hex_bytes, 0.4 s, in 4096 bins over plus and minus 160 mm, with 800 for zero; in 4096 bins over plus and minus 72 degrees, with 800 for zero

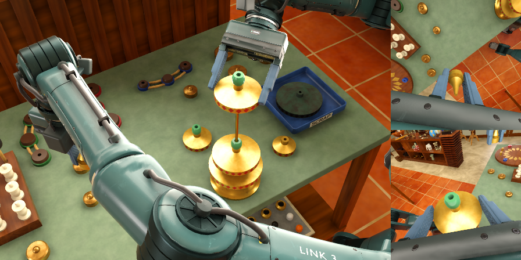R 48 595 586, -37 50 -78, -90 0 43, 87. L -209 596 439, 1 100 0, 92 -1 -39, 27. Base. Camera 891, -4 77 64, 100 5 0

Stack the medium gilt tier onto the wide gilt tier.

6EF80189E8008008004DD800800800800800800FFF800800800
